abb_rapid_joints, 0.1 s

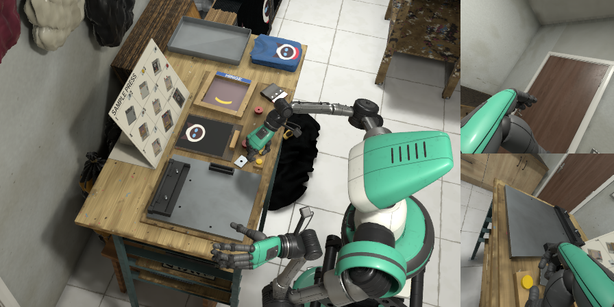R joints 36 69 -20 114 91 -69 -24, 477 -257 54, 3 2 -100, 60 80 4, 19, tips 17 23 107, 17 70 107, 7 44 75, -10 40 66, -22 39 60. L joints 57 14 8 144 -11 -93 66, 450 326 457, 99 -12 -9, -15 -89 -44, 96, tips 15 12 123, 21 -106 124, 4 -106 125, -13 -107 122, -28 -104 102. Torso joints 220. Base. Camera 302 985 1640, 14 -61 -78, -96 -26 4
T_ROB_R: MoveAbsJ [35.9,68.6,-19.8,113.5,90.6,-69.1,-24.0], vmax, fine, tool0;
T_ROB_R: g_MoveTo 19.0;
T_ROB_R: Set_thumb [17.0,22.8,106.5];
T_ROB_R: Set_index [17.0,70.0,107.4];
T_ROB_R: Set_middle [6.5,43.5,74.6];
T_ROB_R: Set_ring [-9.8,40.0,66.0];
T_ROB_R: Set_little [-21.6,39.0,59.7];
T_ROB_L: MoveAbsJ [57.4,14.0,7.7,144.0,-11.1,-93.3,66.5], vmax, fine, tool0;
T_ROB_L: g_MoveTo 96.0;
T_ROB_L: Set_thumb [15.0,12.0,123.1];
T_ROB_L: Set_index [21.1,-105.6,124.2];
T_ROB_L: Set_middle [4.0,-106.2,125.3];
T_ROB_L: Set_ring [-12.6,-106.9,121.5];
T_ROB_L: Set_little [-28.1,-104.4,102.2];
Set_torso [219.7];
Set_base [0.0,0.0,0.0];

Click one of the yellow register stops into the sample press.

T_ROB_R: MoveAbsJ [35.0,68.6,-19.9,113.5,90.2,-68.3,-24.4], vmax, fine, tool0;
T_ROB_R: g_MoveTo 18.9;
T_ROB_R: Set_thumb [17.2,22.5,106.2];
T_ROB_R: Set_index [17.0,70.5,107.4];
T_ROB_R: Set_middle [6.5,43.5,74.1];
T_ROB_R: Set_ring [-9.9,40.0,65.5];
T_ROB_R: Set_little [-21.6,39.1,59.3];
T_ROB_L: MoveAbsJ [57.3,14.0,7.7,144.0,-11.1,-93.3,66.5], vmax, fine, tool0;
Set_base [0.0,0.1,0.0];
